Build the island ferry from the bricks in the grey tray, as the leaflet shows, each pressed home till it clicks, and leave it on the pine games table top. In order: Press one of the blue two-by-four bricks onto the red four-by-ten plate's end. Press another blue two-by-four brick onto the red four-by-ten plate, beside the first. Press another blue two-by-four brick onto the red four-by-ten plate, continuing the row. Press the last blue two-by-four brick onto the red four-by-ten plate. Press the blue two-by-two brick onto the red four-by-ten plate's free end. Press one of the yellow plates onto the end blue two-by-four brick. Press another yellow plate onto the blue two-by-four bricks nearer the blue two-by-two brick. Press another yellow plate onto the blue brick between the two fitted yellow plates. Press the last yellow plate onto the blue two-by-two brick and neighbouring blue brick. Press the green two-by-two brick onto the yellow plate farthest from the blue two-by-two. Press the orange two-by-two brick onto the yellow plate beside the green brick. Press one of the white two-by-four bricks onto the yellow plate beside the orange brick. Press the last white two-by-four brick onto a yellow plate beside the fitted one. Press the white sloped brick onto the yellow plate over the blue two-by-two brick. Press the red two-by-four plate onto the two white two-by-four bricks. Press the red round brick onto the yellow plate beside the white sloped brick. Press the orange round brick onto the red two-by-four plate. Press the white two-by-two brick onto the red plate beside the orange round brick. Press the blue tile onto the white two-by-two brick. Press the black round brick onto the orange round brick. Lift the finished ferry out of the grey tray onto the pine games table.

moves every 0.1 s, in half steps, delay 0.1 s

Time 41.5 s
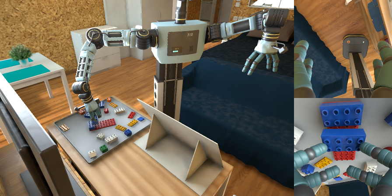C531 R428668473526596509467500594046t519470614i519532616m481513605r481487605e427565526 L631585451500600500403500477112t519566631i519434631m481434631r481566631e661543520

Rt500508496i500486491m500507504r500493503
hold
Ri500485491m500503502r500497501
Rt500510495i500483489m500498499r500502499
R502510500t500511494i500481488m500496497r500504498
R504522500500498502500t500513493i500479487m500495497r500505497
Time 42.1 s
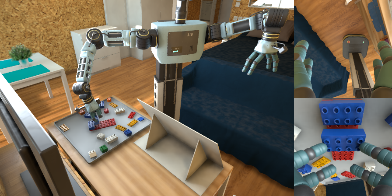C531 R428668474526596510466500594046t519469614i519532616m481518608r481482607e427565525 L631585451500600500403500477112t519566631i519434631m481434631r481566631e661543520

R502530500i500478485m500496497r500504497
R500528500t500514492i500477485m500497498r500503498
Rm500498499
R500508502m500499500r500501500
R500500502t500512494i500479487m500502502r500498502
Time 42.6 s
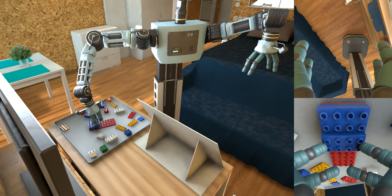C531 R428673473525596510465499594046t519469614i519532616m481513605r481487604e428567522 L631585451500600500403500477112t519566631i519434631m481434631r481566631e661543520

Rt500509496i500484490m500506504r500494504
Rt500508496i500486491m500507504r500493504
Rm500505502r500495502
R502500502t500509496i500484490m500501500r500499500
R502502502t500510495i500482489m500498498r500502498
